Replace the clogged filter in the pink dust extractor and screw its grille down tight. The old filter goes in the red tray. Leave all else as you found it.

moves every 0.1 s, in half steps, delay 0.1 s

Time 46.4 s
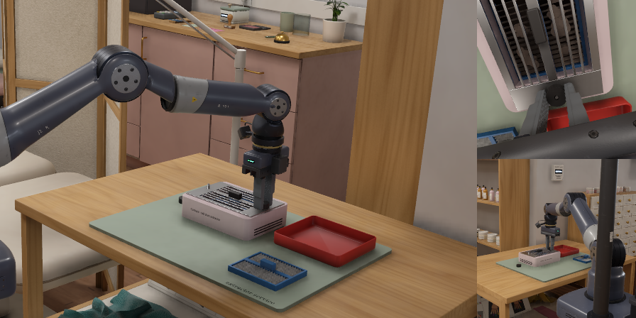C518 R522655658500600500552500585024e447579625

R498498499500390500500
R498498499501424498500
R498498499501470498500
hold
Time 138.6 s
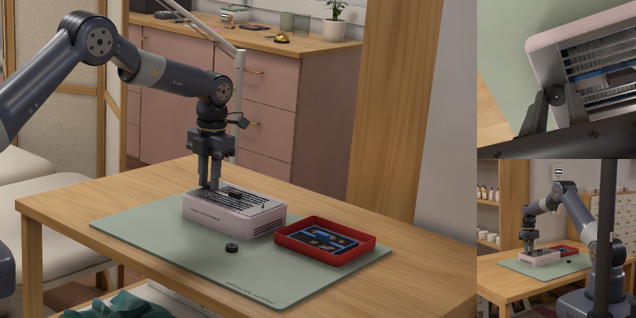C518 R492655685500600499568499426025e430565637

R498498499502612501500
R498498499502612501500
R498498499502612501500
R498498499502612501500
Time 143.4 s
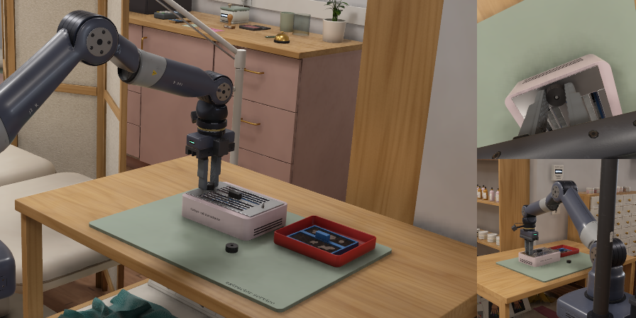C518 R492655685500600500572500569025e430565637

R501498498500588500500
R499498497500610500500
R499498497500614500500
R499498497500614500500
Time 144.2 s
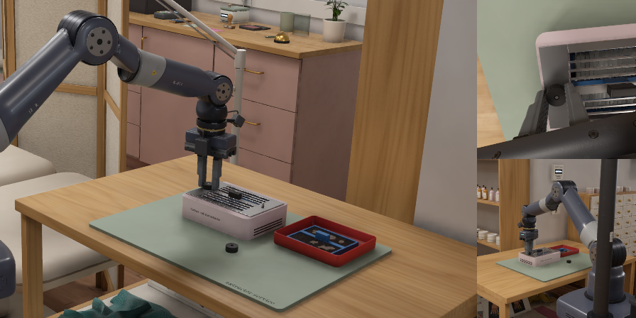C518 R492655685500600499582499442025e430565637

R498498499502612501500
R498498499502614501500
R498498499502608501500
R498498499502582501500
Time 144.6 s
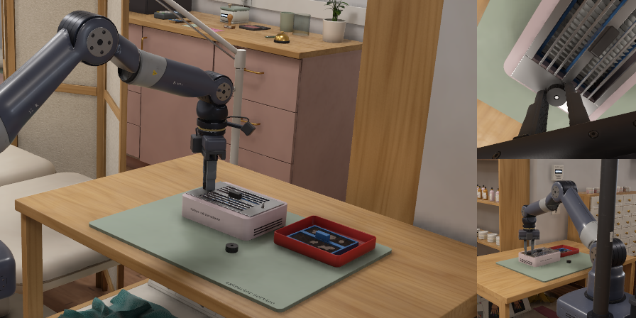C518 R492655685500600499512499401025e430565637

R498498499502554501500
R498498499502540501500
R498498499502538501500
R498498499502538501500
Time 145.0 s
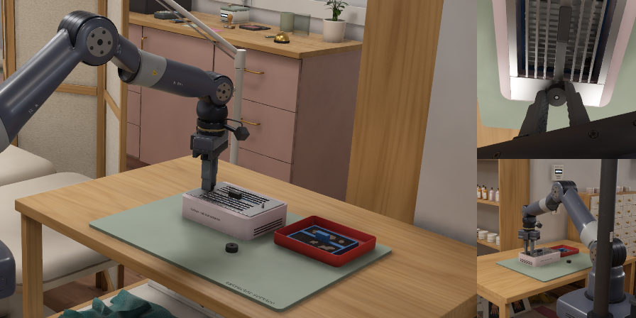C518 R492655685500600499465499406025e430565637

R497498501502536501500
R497498501500536500500
R497498501500536500500
R497498501502538501500
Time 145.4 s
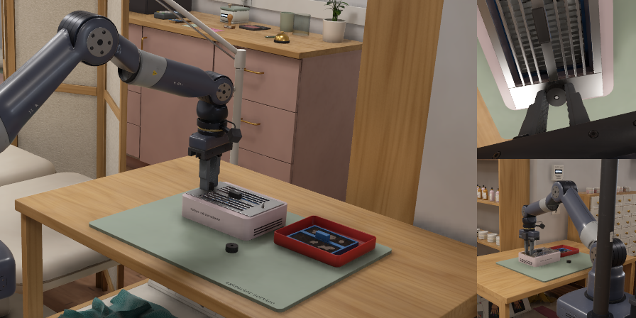C518 R492655685500600499440499420025e430565637

R497498501502538501500
R498498499500536500500
R498498499500536500500
R498498499500528500500
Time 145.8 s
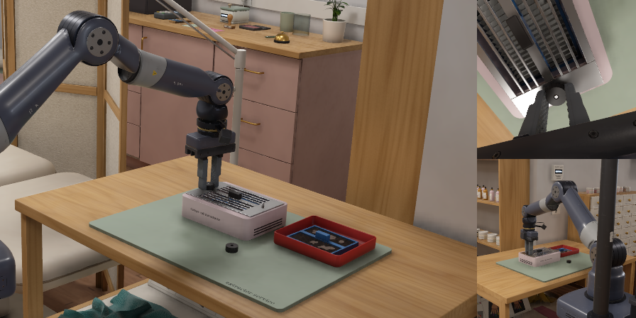C518 R492655685500600499421499439024e430565637

R499498497500518500500
R499498497500512500500
R499498497500512500500
R499498497500514500500
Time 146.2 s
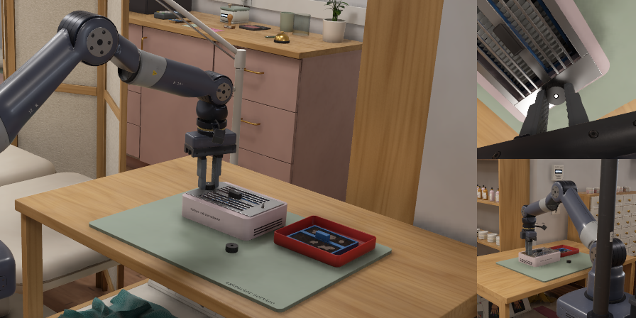C518 R492655685500600500412500452023e430565637

R499498497500514500500
R499498497500514500500
R499498497500514500500
R499498497500498500500
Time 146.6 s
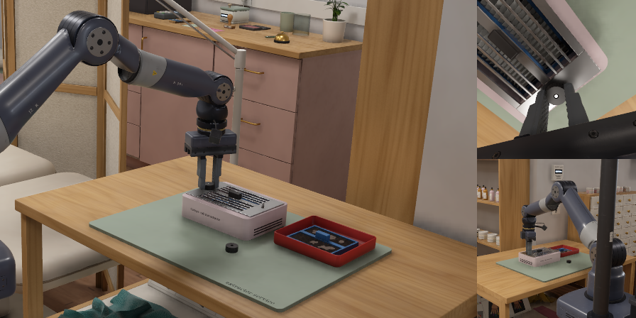C518 R492655685500600500408500460023e430565637

hold
hold
hold
hold
R499498497500514500500
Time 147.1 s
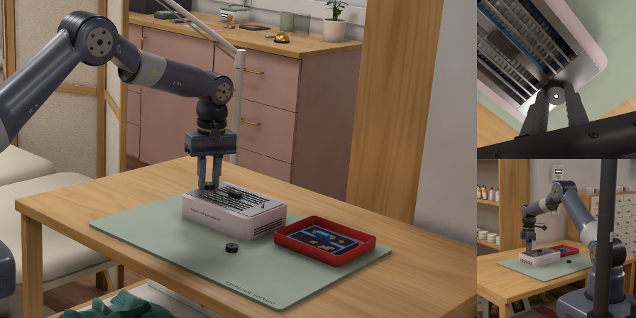C518 R492655685500600500408500460023e430565637

R499498497500526500500
R499498497500522500500
hold
hold
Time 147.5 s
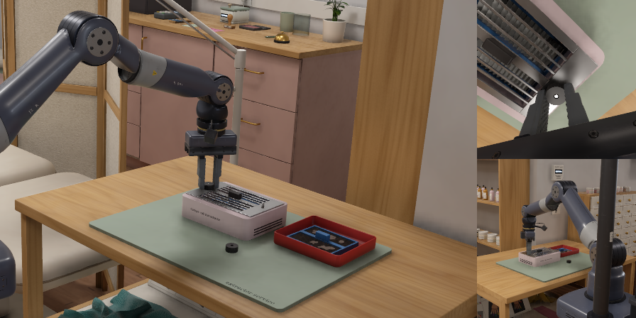C518 R492655685500600500404500471023e430565637

R499498497500518500500
R499498497500532500500
R499498497500524500500
R498498499500512500500
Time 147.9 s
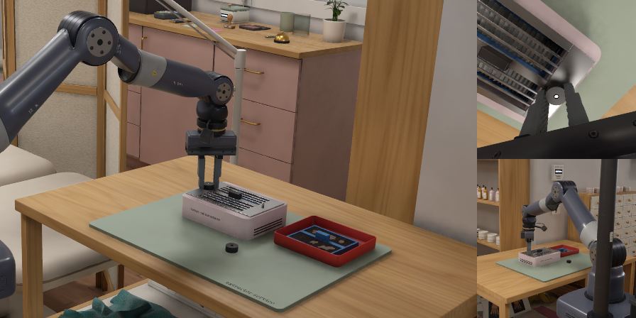C518 R492655685500600500401500483023e430565637

hold
hold
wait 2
R498498499500502500519
hold
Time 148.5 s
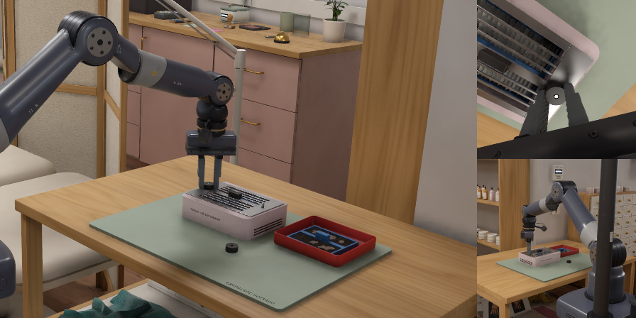C518 R492655685500600500401500485023e430565637

hold
hold
R499494497
R499486497
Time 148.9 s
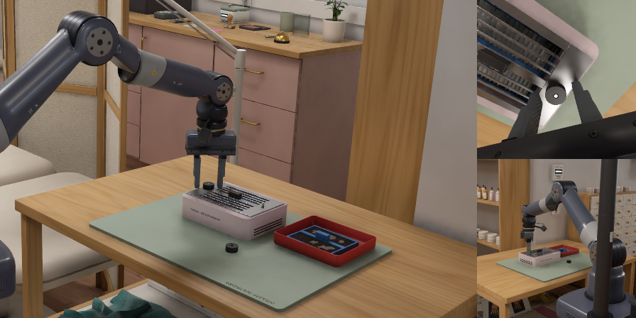C518 R492655685500600500401500486042e430565638

R500474496500496500500
R501464489500486500500
R505462478500464500500
R508470465500440500500
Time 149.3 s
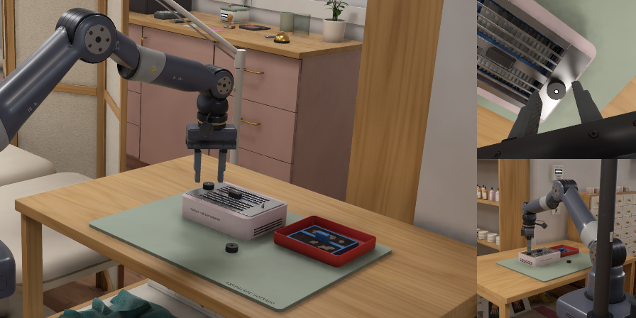C518 R492650684500600499402500481042e429563636

R513480452500420500500
R515488444501410498500
R517494436501406498500
R518496430500404500500
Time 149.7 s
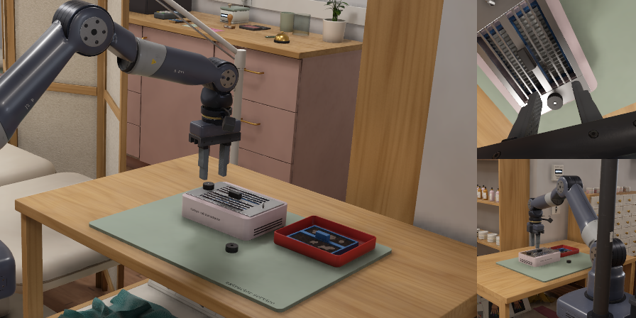C518 R494646675500600500425500433042e428559631

R519498428500404500500
R517500427500404500500
R516502429498404499500
R517506432498404499500
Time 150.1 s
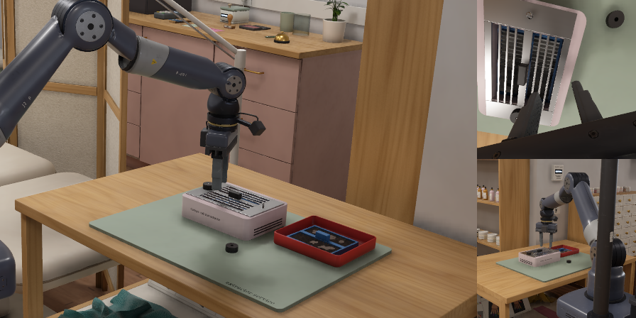C518 R498645660500600500488500401042e430556623

R517508432500402500500
R516508433500404500500
R517514436501404498500
R517524436499402497500
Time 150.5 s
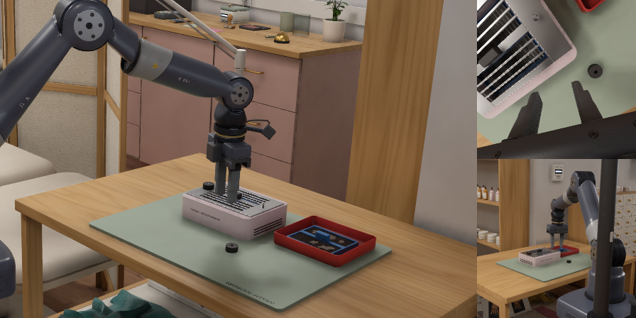C518 R502647646499600500556500417042e431554617

R514534437498408499500
R512540445498418499500
R510540457500438500500
R505528475500464500500
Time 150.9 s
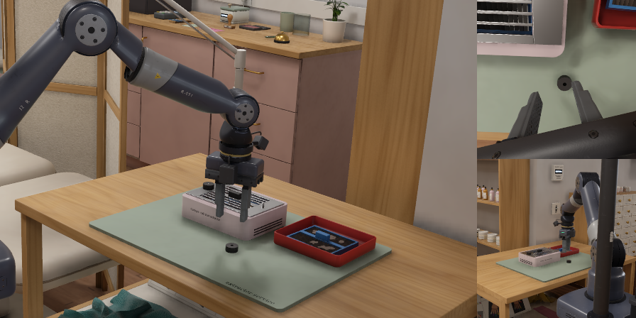C518 R505654633500600500595500470042e435556612

R501514489501484498500
hold
hold
hold
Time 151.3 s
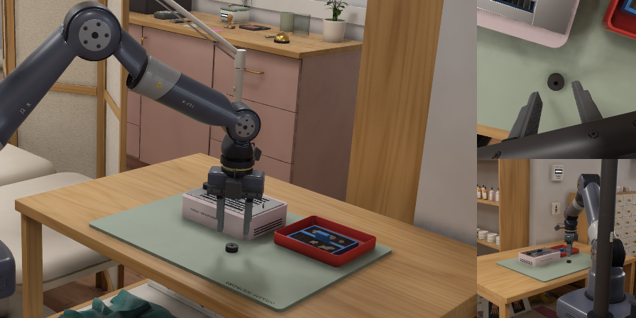C518 R506659629500600500599500487042e437557610

hold
hold
R497500501
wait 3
R498506499
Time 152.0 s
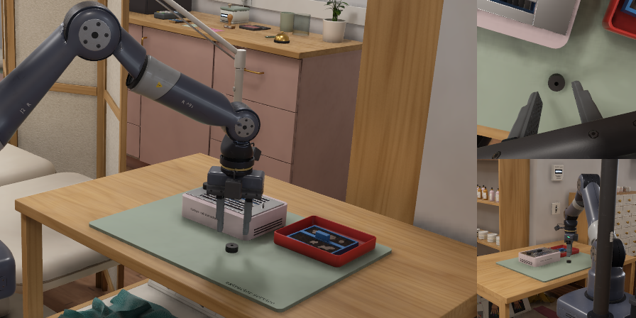C518 R506659630500600500599500486042e437557610

R498514499
R498526499
R498532499
R498530499
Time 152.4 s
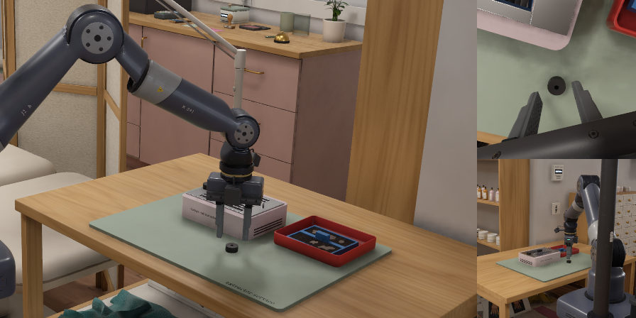C518 R506663630500600500599500486042e438559611

R498524499
R498518499
R498512499
hold
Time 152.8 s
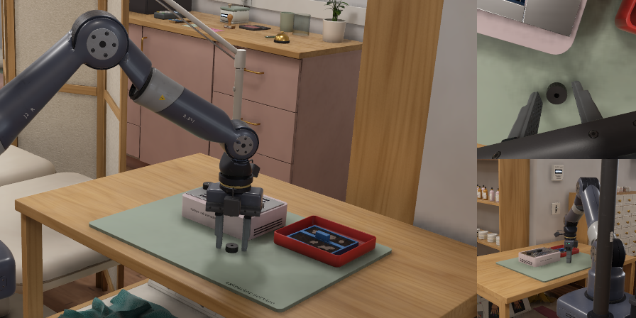C518 R506668630500600500599500486042e440561611

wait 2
R498498499500500500460
R498498499500500500460
R498498499500500500460
hold
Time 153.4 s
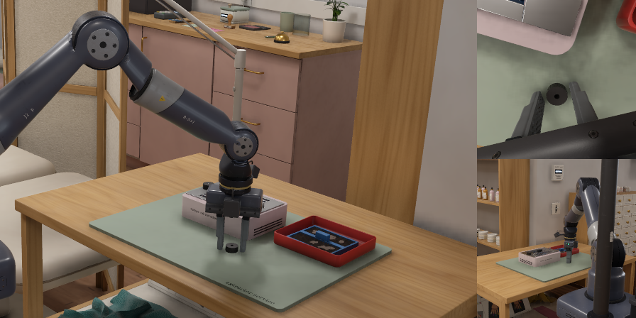C518 R506669630500600500599500486032e440561611

hold
hold
R499494497
R499486497
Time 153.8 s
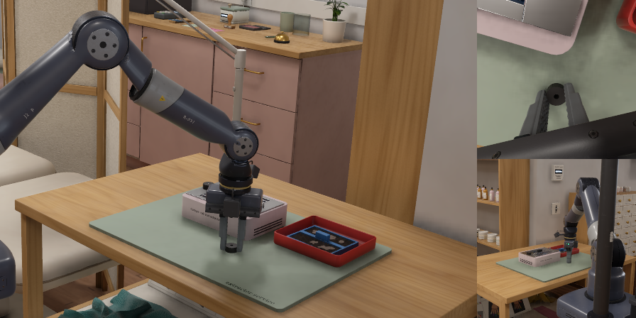C518 R506668630500600500599500486023e440561611

R501470503500494500500
R503450506500484500500
R507436516500464500500
R513430526500440500500
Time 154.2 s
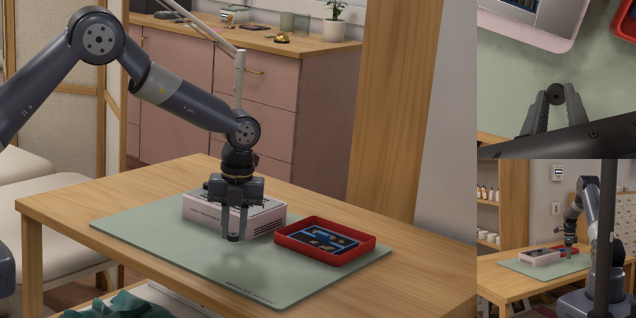C518 R507661631500600500600500495023e438559611

R520434538498420499500
R524446547499410497500
R528464552501408498500
R527476554500406500500
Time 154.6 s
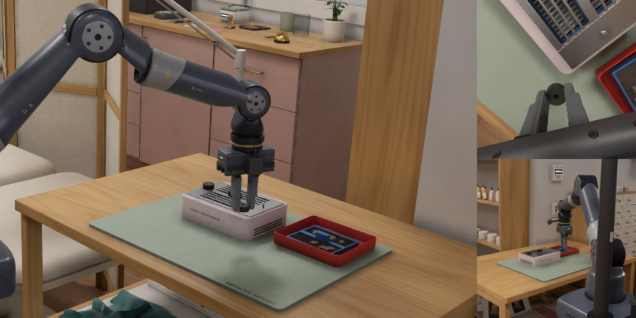C518 R511648639500600500585500552023e437559614

R528486552500404500500
R527492551501404498500
R526500548501406498500
R523506545501410498500
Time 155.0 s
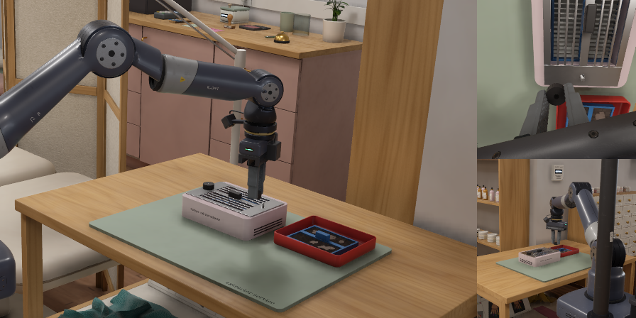C518 R518645651500600500530500595023e441567620

R520512538500424500500
R513518526500446500500
R507520513501470498500
R502516505501488498500
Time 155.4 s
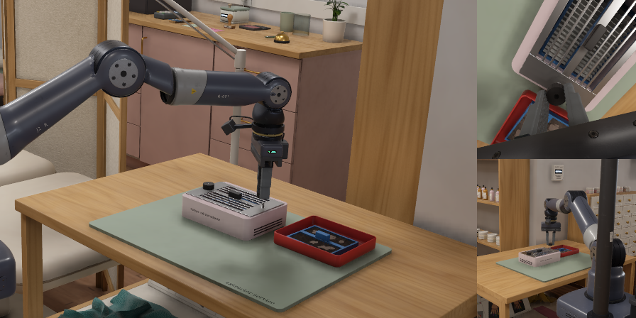C518 R522649658500600500481500598023e446577625

R499508502
hold
hold
hold
hold
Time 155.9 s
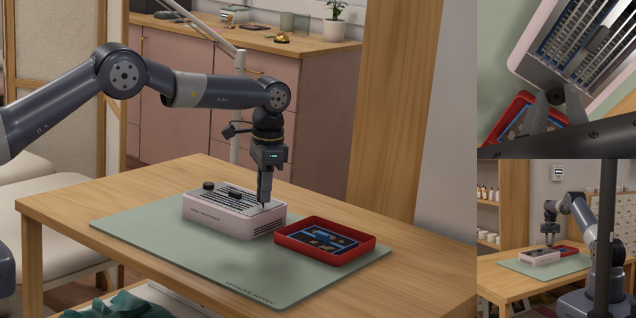C518 R522651659500600500479500598023e446578625

R499502497
R499506497
R497510496
R498510499
R498508499
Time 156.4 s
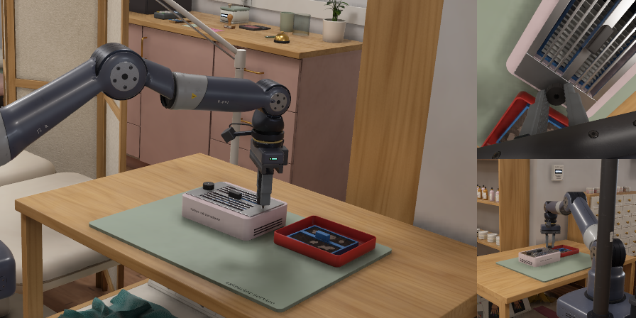C518 R522652658500600500479500598023e446578625

R498510499
R498508499
hold
hold
R498504499502546501500
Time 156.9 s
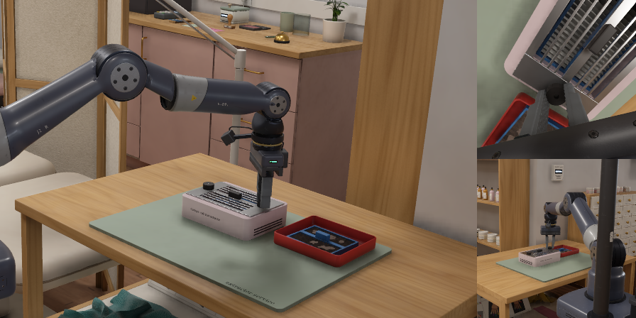C518 R522654658500600500479500598023e446579625

R498504499502592501500
R498504499502610501500
R497504501502614501500
R497504501502614501500
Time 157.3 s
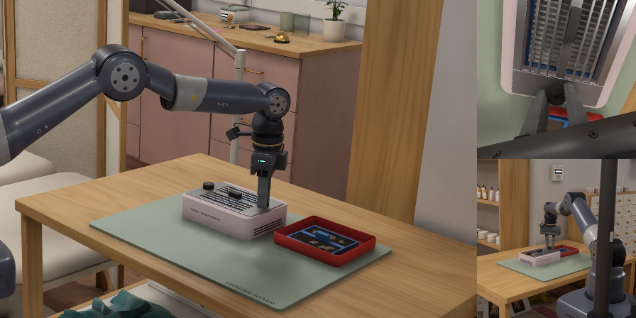C518 R522654658500600500531500595023e446579625

R497504501502614501500
R498504499502616501500
R498502499502614501500
R498502499502614501500
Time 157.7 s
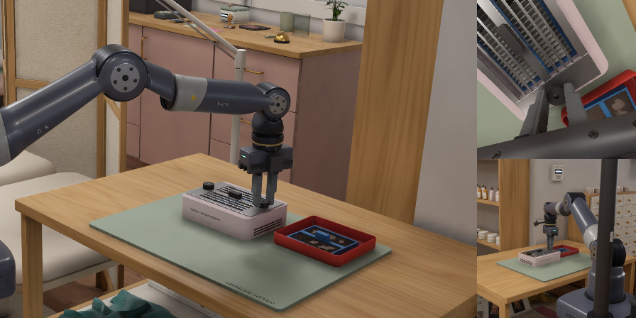C518 R522654658500600499592500540023e446579626

R497502501502614501500
R497502501502614501500
R497502501503612499500
R498502499503614499500
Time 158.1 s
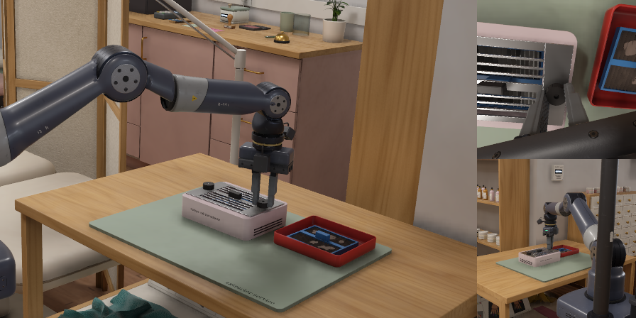C518 R522654658500600499591499459023e447579626

R498502499502614501500
R498502499502616501500
R498502499503614499500
R497502501502614501500
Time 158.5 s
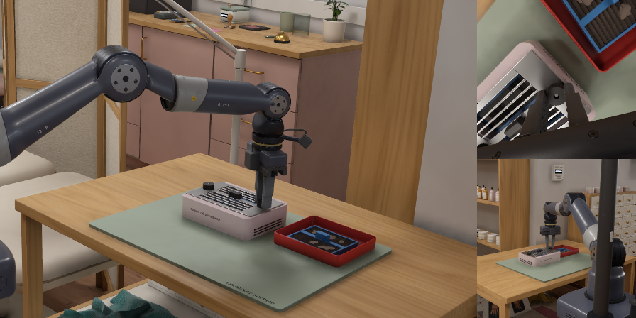C518 R522654658500600499530499405023e447579626

R497502501502614501500
R498502499503614499500
R498500499502614501500
R498500499502614501500
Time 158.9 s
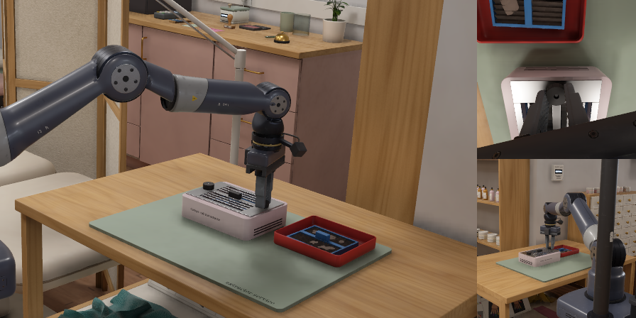C518 R522654658500600499449499414023e446579626

R498500499503614499500
R498500499503614499500
R498500499502612501500
R498500499502612501500
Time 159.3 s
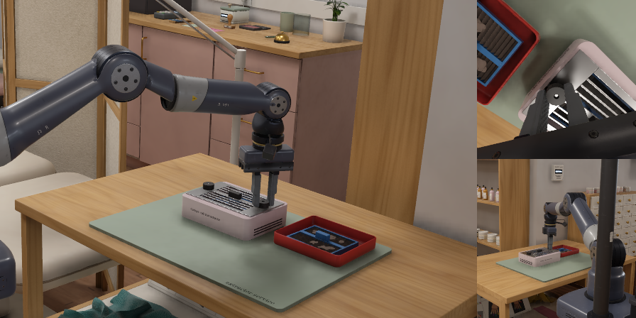C518 R522654658500600499402500481023e446579626

R498500499502612501500
R498500499502612501500
R498500499502604501500
R498500499502564501500
